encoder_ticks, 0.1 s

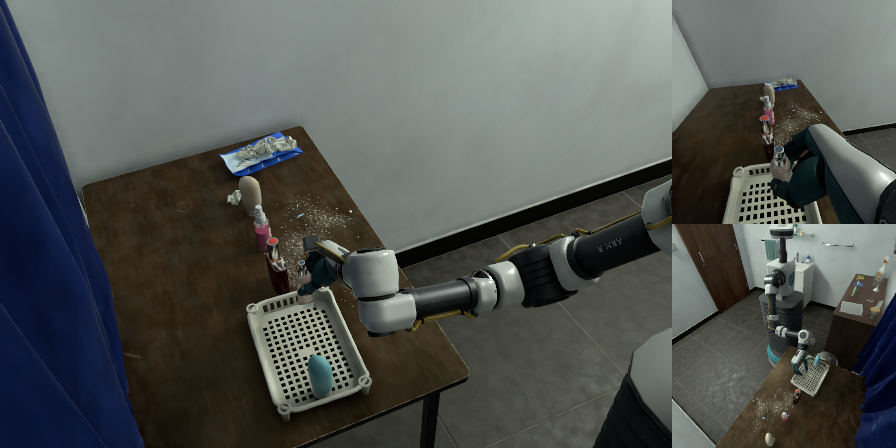R joints 17 32 90 -18 -89 124, 481 -566 125, 55 -28 -79, -45 -89 0, 23, tips 15 27 124, 21 65 126, 4 65 125, -12 59 122, -28 61 109. Torso joints 309. Camera 685 189 989, -25 -69 -68, -92 38 -5
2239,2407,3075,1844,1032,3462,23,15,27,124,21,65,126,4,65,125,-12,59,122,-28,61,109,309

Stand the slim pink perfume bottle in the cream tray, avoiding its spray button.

2289,2344,3024,1799,1091,3404,8,16,40,121,20,56,123,4,61,123,-12,59,122,-28,61,109,309
